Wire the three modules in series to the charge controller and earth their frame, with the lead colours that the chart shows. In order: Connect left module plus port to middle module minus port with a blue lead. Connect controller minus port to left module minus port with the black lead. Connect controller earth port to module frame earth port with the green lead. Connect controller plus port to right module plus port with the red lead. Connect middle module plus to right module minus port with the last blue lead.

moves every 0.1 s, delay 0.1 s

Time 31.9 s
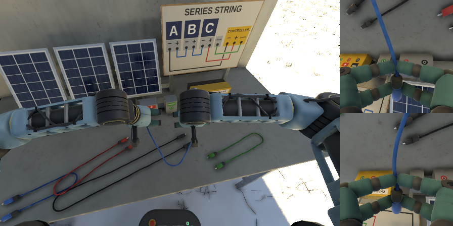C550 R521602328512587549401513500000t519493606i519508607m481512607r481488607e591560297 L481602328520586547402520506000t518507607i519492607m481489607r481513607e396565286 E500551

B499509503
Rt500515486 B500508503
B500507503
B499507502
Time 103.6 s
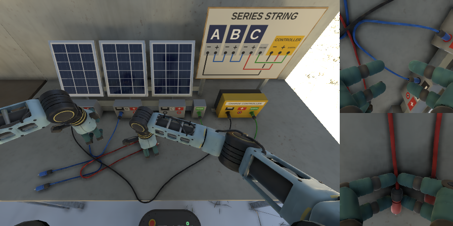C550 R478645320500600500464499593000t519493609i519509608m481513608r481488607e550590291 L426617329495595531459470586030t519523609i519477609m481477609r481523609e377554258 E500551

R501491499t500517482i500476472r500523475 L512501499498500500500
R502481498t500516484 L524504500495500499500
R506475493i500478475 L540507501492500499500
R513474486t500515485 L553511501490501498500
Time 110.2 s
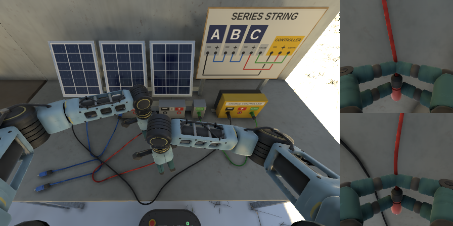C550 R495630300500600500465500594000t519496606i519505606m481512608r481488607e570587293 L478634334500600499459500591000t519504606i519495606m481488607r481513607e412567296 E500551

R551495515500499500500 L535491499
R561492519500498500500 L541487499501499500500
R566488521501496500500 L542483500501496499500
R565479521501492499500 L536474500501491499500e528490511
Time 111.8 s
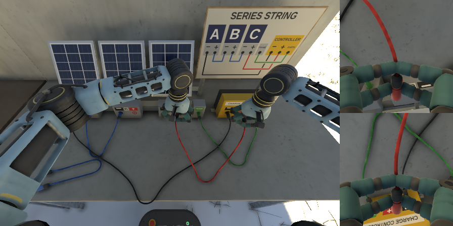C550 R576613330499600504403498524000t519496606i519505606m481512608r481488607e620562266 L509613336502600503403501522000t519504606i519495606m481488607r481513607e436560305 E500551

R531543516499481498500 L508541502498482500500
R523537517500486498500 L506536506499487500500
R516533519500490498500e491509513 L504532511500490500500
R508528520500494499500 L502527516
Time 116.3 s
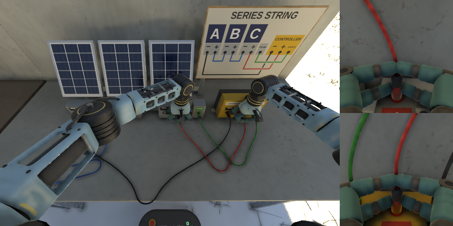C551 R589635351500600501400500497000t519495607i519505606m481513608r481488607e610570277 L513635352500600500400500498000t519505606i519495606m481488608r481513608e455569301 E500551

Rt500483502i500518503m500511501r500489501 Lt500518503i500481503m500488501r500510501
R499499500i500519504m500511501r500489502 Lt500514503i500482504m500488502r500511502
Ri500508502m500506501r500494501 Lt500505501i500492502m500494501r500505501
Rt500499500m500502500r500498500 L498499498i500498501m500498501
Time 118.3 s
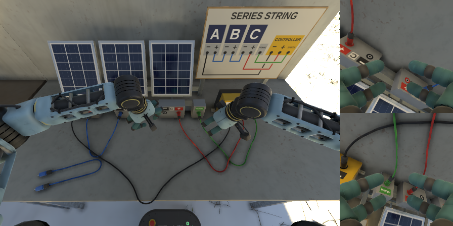C550 R542610328486593535418509444031t519477609i519524609m481523609r481477609e617566270 L477610335508594533420526446031t519523609i519477609m481477609r481523609e403564292 E500551

R430504480508476501500 L446504490501474496500
R431506480508476501500 L447506490500475496500
R431508480509476500500 L448508490499475496500
R432509480511477500500 L449509490499475495500
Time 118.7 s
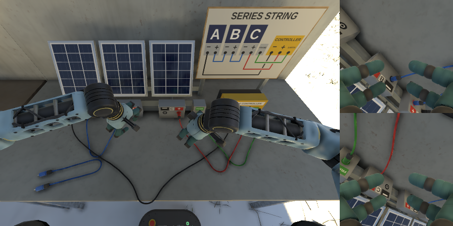C550 R517612322475589539438515423031t519477609i519524609m481523609r481477609e606573281 L457612332503593535443531424031t519523609i519477609m481477609r481523609e389563279 E500551

R433510480512478499500 L450510490498476495500
R437510481512480499500 L453509491499477495500
R443509483511482499500 L458508492499480496500
R455508487509486499500 L466507493499484497500
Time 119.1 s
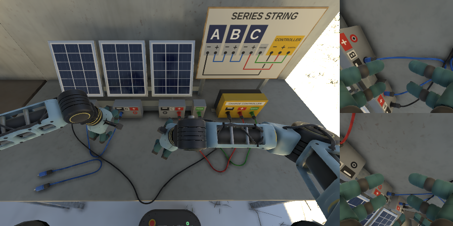C550 R493615315465583543460528413031t519477609i519524609m481523609r481477609e590579291 L440615329499594534470532410031t519523609i519477609m481477609r481523609e380560265 E500551

R469506491507489499500 L476505495499488498500
R484503495 L487502497
L496500498500497500500
R500500498
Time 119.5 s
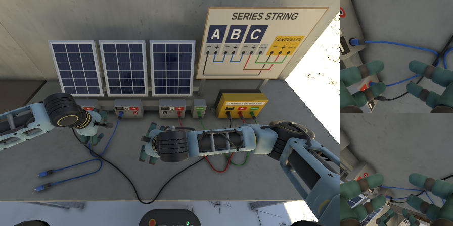C550 R482617313461581545472536411031t519477609i519524609m481523609r481477609e579581295 L431617327497594533483532407031t519523609i519477609m481477609r481523609e377558258 E500551

hold
hold
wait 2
R502500499 L502499499
R503500499 L503499499
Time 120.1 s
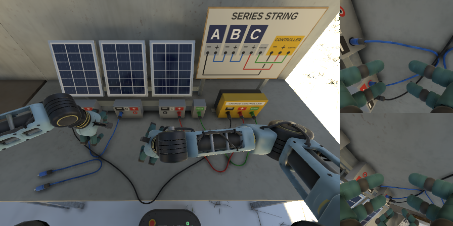C550 R481617312461581545472535411031t519477609i519524609m481523609r481477609e579581295 L431617327497594533484532407031t519523609i519477609m481477609r481523609e377558258 E500551

hold
hold
hold
R501499499501500500500
B500504507
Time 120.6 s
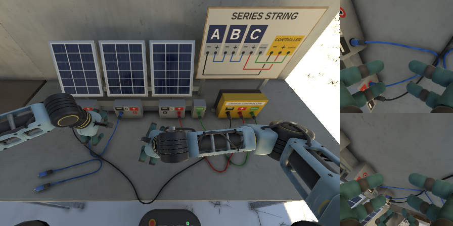C550 R482617312461581545471535411031t519477609i519524609m481523609r481477609e579581294 L432617327497594533483532407031t519523609i519477609m481477609r481523609e377558258 E500551

B501512519
L499500499 B502522534
B502531547
B502538558
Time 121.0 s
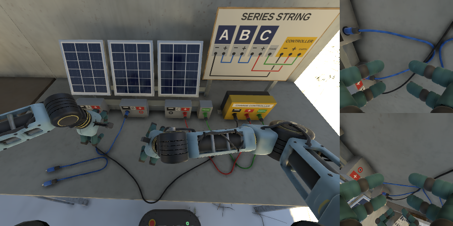C550 R481617312460580545471536411031t519477609i519524609m481523609r481477609e577581295 L431617327496594533483532407031t519523609i519477609m481477609r481523609e375558258 E500551

B502543566
B502546571
B502547573
B502546571
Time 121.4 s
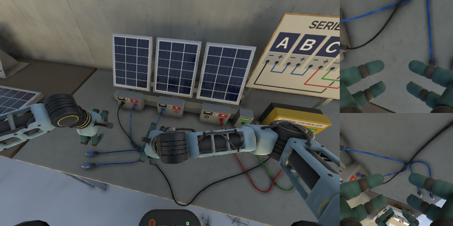C551 R482617312461580545472536411031t519477609i519524609m481523609r481477609e579581294 L432617327497594533483532407031t519523609i519477609m481477609r481523609e377558257 E500551

B502544567
B502539560
B502532551
B501524538
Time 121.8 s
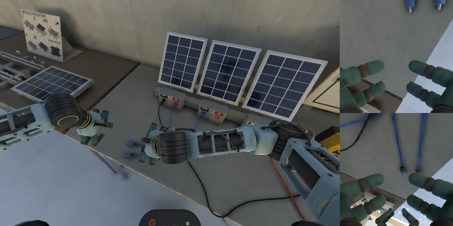C551 R482617312461580545472536411031t519477609i519524609m481523609r481477609e576581296 L432617327497594533484532407031t519523609i519477609m481477609r481523609e375558255 E500551

B501515524
B501506510
hold
hold
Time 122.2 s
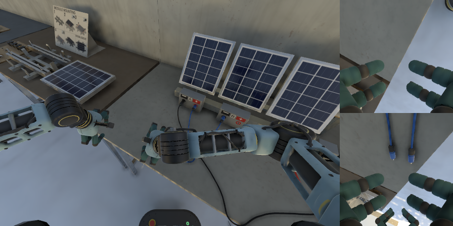C550 R483617312461580545472536411031t519477609i519524609m481523609r481477609e581581294 L433617327497594533483532407031t519523609i519477609m481477609r481523609e379558259 E500551

hold
hold
hold
hold
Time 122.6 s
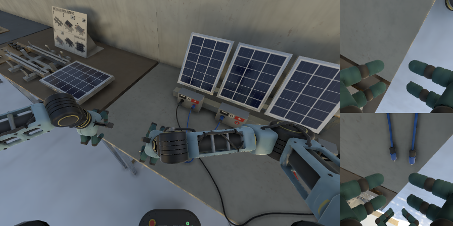C550 R482617312461580545471536411031t519477609i519524609m481523609r481477609e579581294 L431617327497594533483532407031t519523609i519477609m481477609r481523609e377558258 E500551

hold
hold
R501505503496500496500 L501499499
R500511509490500491500
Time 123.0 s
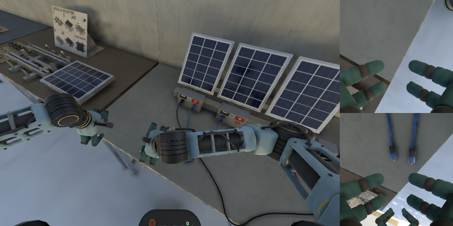C550 R482617312461580545471536411031t519477609i519524609m481523609r481477609e579581294 L432617327497594533483532407031t519523609i519477609m481477609r481523609e377558258 E500551

R499519516483500485500
R498524522477500481500
R498527525475500479500
R498527523475500479500
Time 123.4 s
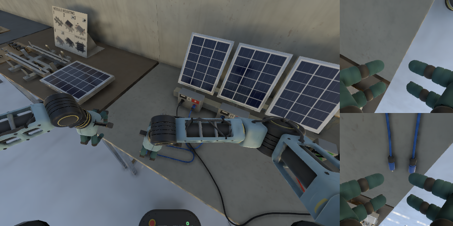C550 R482624318475592529476524406031t519477609i519524609m481523609r481477609e572579297 L431617327497594533483532407031t519523609i519477609m481477609r481523609e377558258 E500551

R499521518480501483500
R500515512486501487500
R501508506493500493500
R502503502497500497500
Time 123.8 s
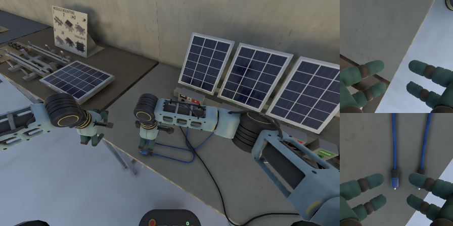C551 R482632324497600502479502402031t519477609i519524609m481523609r481477609e556577299 L432617327497594533484532407031t519523609i519477609m481477609r481523609e377558258 E500551

R502500500
hold
hold
R501505499
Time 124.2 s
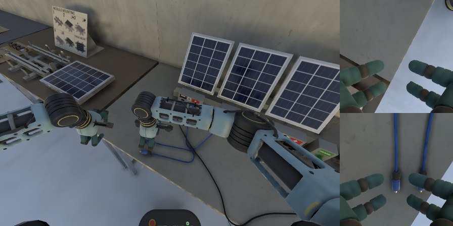C550 R482633325500600499479499402031t519477609i519524609m481523609r481477609e554576299 L432617327497594533483532407031t519523609i519477609m481477609r481523609e377558258 E500551

R502511499501500500500t500503498i500494497m500495497r500505497
R502515499t500501500i500499500m500499500r500501500
R502516499t500505498i500493497m500493497r500507497
R502516499501501500500t500499501i500500501m500501501r500499501
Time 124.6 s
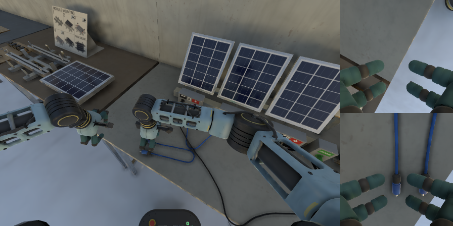C550 R482637325500600500479500402026t519478608i519521608m481521608r481479608e554578299 L432617327497594533483532407031t519523609i519477609m481477609r481523609e377558258 E500551

R503516499t500503499i500494498m500495498r500505498
R502515498t500499502i500502502m500502502r500498502
R502514498
R502509499t500499501m500503502r500497502
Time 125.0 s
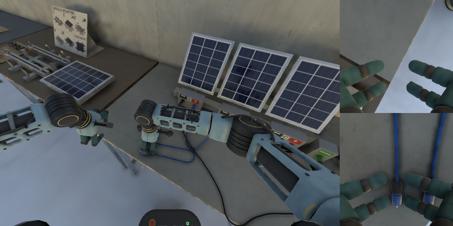C550 R482643325500600501478501402021t519480608i519518608m481518607r481482607e554580297 L432617327497594533483532407031t519523609i519477609m481477609r481523609e377558258 E500551

hold
Rt500505500i500495500m500495500r500505500
hold
Rt500505500
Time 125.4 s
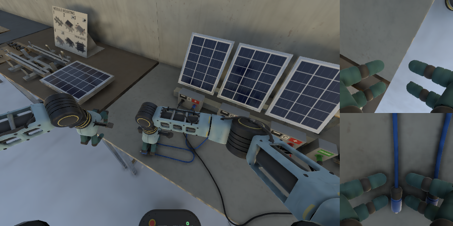C550 R483645325500600501478501402023t519480609i519519609m481519609r481481609e554581297 L432617327497594533483532407031t519523609i519477609m481477609r481523609e377558258 E500551

R501501499t500505500i500496500m500496500r500505500
Rt500505501i500496501m500496501r500505501
Rt500505501i500496501m500501501r500499501
Rt500505500i500496500
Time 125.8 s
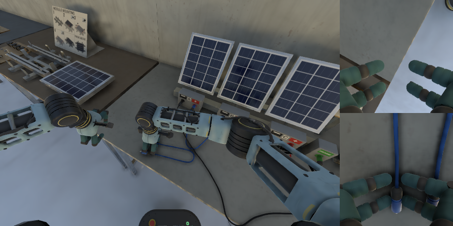C550 R482645325500600501478501402010t519487609i519513609m481514609r481486609e554581297 L432617327497594533483532407031t519523609i519477609m481477609r481523609e377558258 E500551

Rt500505500i500495500
Rt500505500i500495500r500499500
Rt500505500i500495500
Rt500503497i500495496m500494497r500506497
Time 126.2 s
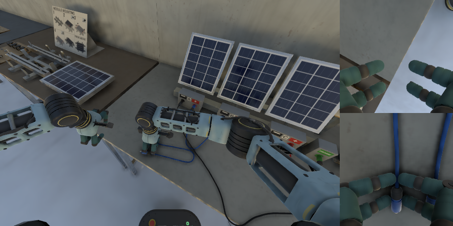C550 R482645325500600501478501402001t519492609i519510609m481515609r481485609e554581297 L432617327497594533483532407031t519523609i519477609m481477609r481523609e377558258 E500551

Rt500511490i500483486m500482487r500518487
Rt500516482i500476473m500475475r500524475
Rt500518481i500475470m500475472r500524473
R501499499i500476472m500476473 L503499498
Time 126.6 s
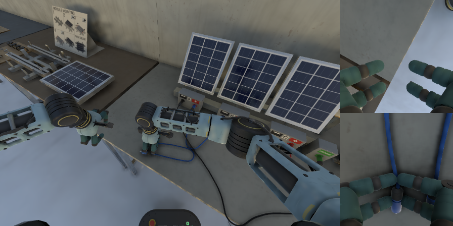C550 R482645325500600501478501402000t519493608i519508608m481513608r481488607e554581297 L432617327497594533483532407031t519523609i519477609m481477609r481523609e377558258 E500551

R501489499t500516485i500479475r500523475 L510501496498500500500
R502479501 L519503494496500500500
R503470508 L533506490494500500500
R505467516 L544508487492500499500
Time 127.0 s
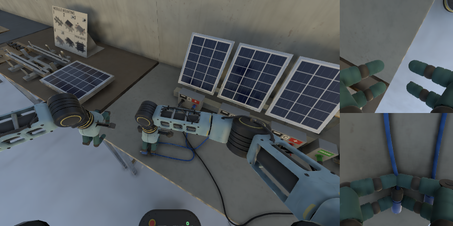C550 R483642325500600501478501402000t519495607i519505607m481513608r481489607e554580298 L435618326497595531483530406031t519523609i519477609m481477609r481523609e378559260 E500551

R507466530 L554510483489501499500
R509465541 L559512481488501499500
R510467545 L562516481488501499500
R510470541i500479475 L561519481488501498500e541523539
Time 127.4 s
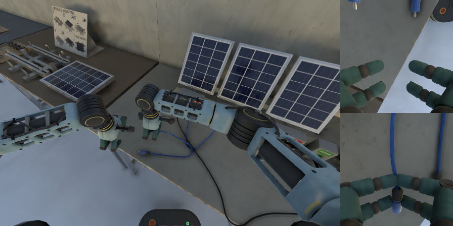C550 R485630335500600501478501402000t519496606i519505607m481513608r481488607e553574300 L452622321498598519483518403031t519523609i519477609m481477609r481523609e387567273 E500551

R508477532 L557521482489501498500e541521533
R505482522 L550522484490501498500e538519526
R504490512 L539520487493500499500
R502495504 L528515491495500499500
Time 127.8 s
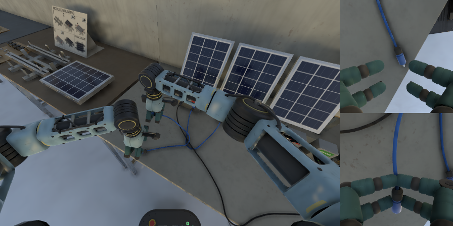C551 R487622347500600500478500402000t519496606i519505606m481513608r481488607e549567302 L470628315499600506482506402031t519523609i519477609m481477609r481523609e401575286 E500551

L516508494
hold
hold
hold
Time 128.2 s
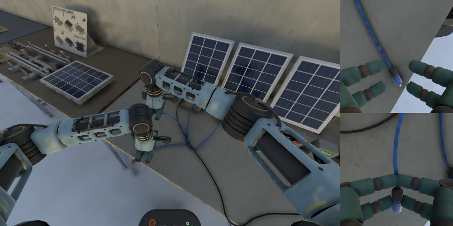C551 R487620349500600501478501402000t519496606i519505606m481513608r481488607e548566302 L480633312500600500482500402031t519523609i519477609m481477609r481523609e407578289 E500551

hold
hold
L498503501500493500500
L496507503500486500500
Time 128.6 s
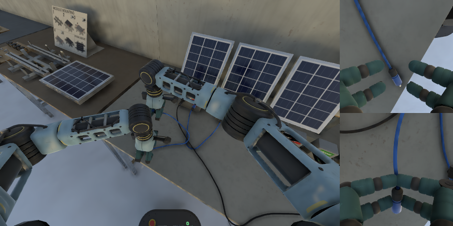C551 R487620349500600501478501402000t519496606i519505606m481513608r481488607e548566302 L480633312500600500483500402031t519523609i519477609m481477609r481523609e407578289 E500551

L493512505500477500500
L491515506500473500500
L492517505500474500500t500496498i500505497m500505497r500495497
L494517504500480500500t500499500i500501500m500501500r500499500
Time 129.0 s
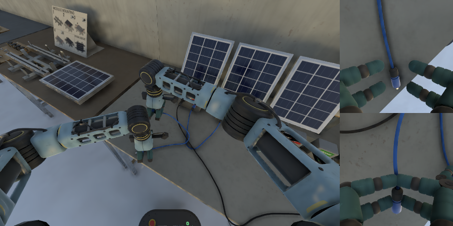C551 R487620349500600501478501402000t519496606i519505606m481513608r481488607e549566302 L477638314500600500511500401030t519523609i519477609m481477609r481523609e406580287 E500551

L496517502500488500500t500495498i500507497m500507497r500493497
L499516500t500496501i500504501m500503501r500497501
L500512499t500496501i500504501m500504501r500496501
Lt500496501i500503502m500503502r500497502
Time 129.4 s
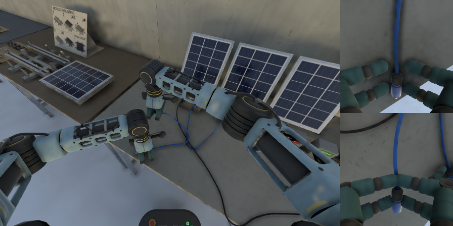C551 R487620349500600501478501402000t519496606i519505606m481513608r481488607e549566302 L475644315500600499525499403020t519518608i519482608m481482608r481518608e406583285 E500551

Lt500496501i500504501m500504501r500496501
Lt500495501i500504501m500504501r500496501
Lt500495500i500505500m500504500r500495500
Lt500495500i500505500m500499500r500501500
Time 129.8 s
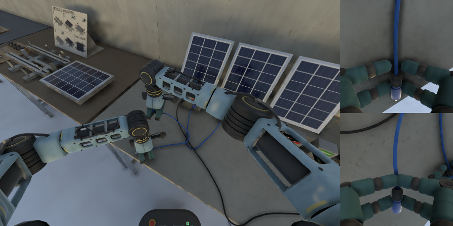C550 R487620349500600501478501402000t519496606i519505606m481513608r481488607e548566302 L475645315500600500525500403010t519513609i519486609m481485609r481514609e406583285 E500551

Lt500495500i500505500
Lt500495500i500505500
Lt500495501i500505501
Lt500499500i500501500m500501500r500499500
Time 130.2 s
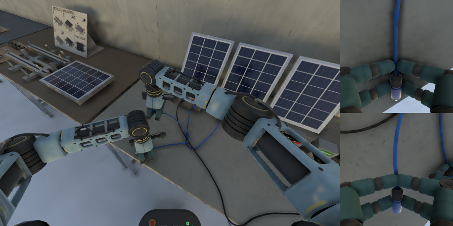C550 R487620349500600501478501402000t519496606i519505606m481513608r481488607e548566302 L475644315500600500525500403001t519508609i519490609m481485609r481515609e406583285 E500551

Lt500492493i500513490m500514491r500486491
Lt500486485i500522477m500523480r500477479
L501502499500500501500t500482481i500525470m500525473r500475472
L501499498r500476473
